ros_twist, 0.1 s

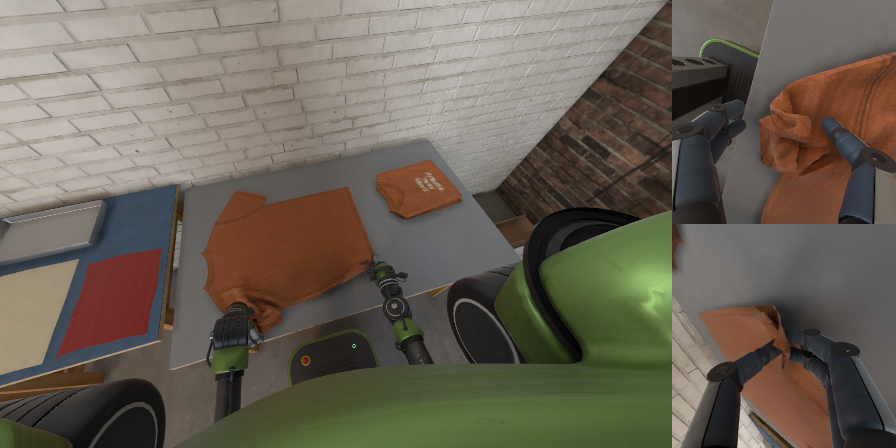R 365 -230 49, 62 1 -79, -78 17 -61, 0, tips 0 -8 143, 12 10 145, -12 8 144. L 273 228 31, -7 0 -100, 95 30 -6, 84, tips 0 51 145, 12 -50 147, -12 -50 147. Base. Head -15 58. Camera 96 -18 855, 51 -14 -85, -26 -97 0

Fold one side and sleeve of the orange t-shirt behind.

right_twist: {linear: {x: 0.000, y: 0.000, z: 0.000}, angular: {x: 0.00, y: 0.00, z: 0.00}}
right_gripper: {position: 0.000}
right_thumb: {thumb_x: 0.000, thumb_y: 0.000, thumb_z: 0.000}
right_index: {index_x: 0.000, index_y: 0.000, index_z: 0.000}
right_middle: {middle_x: 0.000, middle_y: 0.000, middle_z: 0.000}
left_twist: {linear: {x: -0.006, y: 0.002, z: 0.000}, angular: {x: 0.00, y: 0.00, z: 0.00}}
left_gripper: {position: 0.075}
left_thumb: {thumb_x: 0.000, thumb_y: 0.000, thumb_z: 0.000}
left_index: {index_x: 0.000, index_y: 0.000, index_z: 0.000}
left_middle: {middle_x: 0.000, middle_y: 0.000, middle_z: 0.000}
cmd_vel: {linear: {x: 0.000, y: 0.000}, angular: {z: 0.00}}
head: {pan: 0.00, tilt: 0.00}
